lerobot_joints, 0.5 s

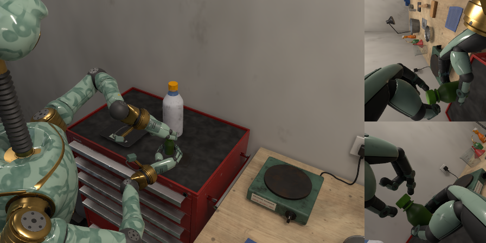R joints 56 -1 86 86 -42 55 11, 432 186 176, 31 95 7, 95 -31 0, 24, tips 11 18 104, 13 55 105, 3 55 105. L joints 109 55 84 135 -132 -84 31, 427 182 222, 44 53 -73, -79 62 -3, 17, tips 12 -18 104, 13 -60 105, 5 -36 62. Torso joints 835. Camera 287 -627 867, 18 79 -58, 98 -21 2
{"right_j1.pos": 56.0, "right_j2.pos": -0.7, "right_j3.pos": 86.1, "right_j4.pos": 86.0, "right_j5.pos": -42.0, "right_j6.pos": 55.3, "right_j7.pos": 11.2, "right_grip.pos": 30, "right_thumb_x.pos": 10.8, "right_thumb_y.pos": 18.3, "right_thumb_z.pos": 104.2, "right_index_x.pos": 13.1, "right_index_y.pos": 55.3, "right_index_z.pos": 104.7, "right_middle_x.pos": 2.9, "right_middle_y.pos": 55.0, "right_middle_z.pos": 104.9, "left_j1.pos": 108.6, "left_j2.pos": 54.6, "left_j3.pos": 83.6, "left_j4.pos": 135.3, "left_j5.pos": -132.0, "left_j6.pos": -83.7, "left_j7.pos": 31.3, "left_grip.pos": 22, "left_thumb_x.pos": 12.5, "left_thumb_y.pos": -18.2, "left_thumb_z.pos": 104.3, "left_index_x.pos": 12.5, "left_index_y.pos": -60.2, "left_index_z.pos": 105.2, "left_middle_x.pos": 5.0, "left_middle_y.pos": -36.3, "left_middle_z.pos": 62.4, "t1.pos": 834.9}

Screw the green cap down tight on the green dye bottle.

{"right_j1.pos": 55.3, "right_j2.pos": -1.0, "right_j3.pos": 86.1, "right_j4.pos": 85.0, "right_j5.pos": -44.4, "right_j6.pos": 55.1, "right_j7.pos": 13.4, "right_grip.pos": 11, "right_thumb_x.pos": 14.9, "right_thumb_y.pos": 52.5, "right_thumb_z.pos": 91.0, "right_index_x.pos": 16.3, "right_index_y.pos": 33.1, "right_index_z.pos": 96.0, "right_middle_x.pos": 3.9, "right_middle_y.pos": 42.5, "right_middle_z.pos": 99.4, "left_j1.pos": 108.5, "left_j2.pos": 54.5, "left_j3.pos": 83.5, "left_j4.pos": 135.3, "left_j5.pos": -132.1, "left_j6.pos": -83.7, "left_j7.pos": 31.3, "left_grip.pos": 10, "left_thumb_x.pos": 12.6, "left_thumb_y.pos": -25.4, "left_thumb_z.pos": 104.4, "left_index_x.pos": 12.6, "left_index_y.pos": -55.8, "left_index_z.pos": 105.3, "left_middle_x.pos": 4.7, "left_middle_y.pos": -36.3, "left_middle_z.pos": 61.9, "t1.pos": 834.9}
